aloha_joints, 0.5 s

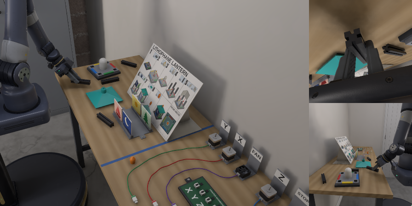R joints -43 28 131 -78 38 -30, 351 89 45, 53 -34 -78, 57 82 4, 19. Torso joints 474. Base. Camera 71 -1211 850, 41 69 -59, 88 -48 5
[-0.756, 0.493, 2.286, -1.363, 0.672, -0.518, 0.17, 0.474, 0.000, 0.000, 0.000]

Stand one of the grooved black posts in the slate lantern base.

[-0.601, 0.312, 2.217, -1.038, 0.533, -0.603, 0.08, 0.474, 0.000, 0.000, 0.000]
